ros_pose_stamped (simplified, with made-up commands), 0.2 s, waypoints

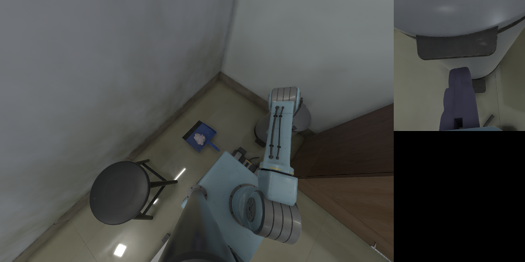R 588 20 330, 79 9 -60, 12 -99 1, 0. Camera -18 222 1161, 27 24 -93, 67 -74 0
pose: {position: {x: 0.5879, y: 0.0202, z: 0.3296}, orientation: {x: -0.893, y: -0.056, z: -0.446, w: 0.025}}
gripper: {position: 0.0000}

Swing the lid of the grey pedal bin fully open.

pose: {position: {x: 0.5993, y: 0.0201, z: 0.3404}, orientation: {x: -0.893, y: -0.056, z: -0.447, w: 0.025}}
gripper: {position: 0.0003}
